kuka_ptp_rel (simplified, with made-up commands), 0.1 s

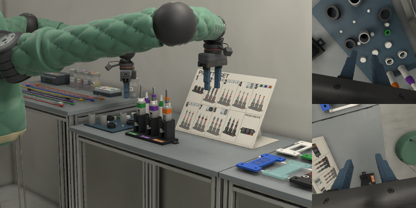R joints 123 66 -122 106 -79 85 -58, 726 -465 274, 0 0 -100, -100 -7 0, 46. L joints 98 39 -107 98 94 -77 15, 813 160 140, 0 0 -100, 69 73 0, 29. Torso joints 708. Camera -619 -1731 591, 64 74 -20, 76 -65 0

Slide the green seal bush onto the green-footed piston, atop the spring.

L: PTP_REL {A1 -0.95, A2 1.06, A3 -0.20, A4 -0.61, A5 -0.81, A6 0.53, A7 -1.21}
